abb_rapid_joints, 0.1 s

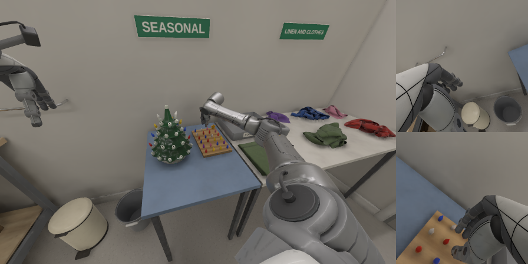R joints 46 67 -37 76 57 -64 36, 743 -589 127, -1 1 -100, 95 -32 -1, 22, tips 15 31 134, 25 70 135, 6 70 136, -11 43 71. L joints 104 51 -58 87 -102 96 -123, 628 72 444, 0 0 -100, -100 0 0, 104, tips 9 10 133, 25 -112 135, 6 -113 135, -11 -113 131. Torso joints 672. Base. Head -37 33. Camera 127 -56 591, 66 -51 -55, -61 -80 0
T_ROB_R: MoveAbsJ [46.4,67.0,-37.0,75.7,56.8,-63.7,35.6], vmax, fine, tool0;
T_ROB_R: g_MoveTo 22.5;
T_ROB_R: Set_thumb [15.4,31.3,133.9];
T_ROB_R: Set_index [25.2,70.2,135.4];
T_ROB_R: Set_middle [6.4,69.8,135.5];
T_ROB_R: Set_ring [-11.2,43.2,70.8];
T_ROB_L: MoveAbsJ [104.4,51.0,-58.3,86.7,-101.9,95.8,-123.2], vmax, fine, tool0;
T_ROB_L: g_MoveTo 103.7;
T_ROB_L: Set_thumb [8.8,9.9,133.1];
T_ROB_L: Set_index [24.9,-112.5,134.8];
T_ROB_L: Set_middle [6.5,-112.6,135.3];
T_ROB_L: Set_ring [-11.4,-113.2,131.3];
Set_torso [672.3];
Set_base [0.0,0.0,0.0];
Set_head [-37.3,32.9];

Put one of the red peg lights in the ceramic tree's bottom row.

T_ROB_R: MoveAbsJ [47.0,62.9,-38.4,68.4,54.0,-59.6,34.5], vmax, fine, tool0;
T_ROB_R: g_MoveTo 23.2;
T_ROB_R: Set_thumb [15.6,30.6,134.1];
T_ROB_R: Set_index [25.2,70.5,135.5];
T_ROB_R: Set_middle [6.4,70.1,135.6];
T_ROB_R: Set_ring [-11.2,43.2,70.9];
T_ROB_L: MoveAbsJ [104.4,51.0,-58.3,86.8,-101.8,95.9,-123.2], vmax, fine, tool0;
Set_base [0.1,0.0,0.0];
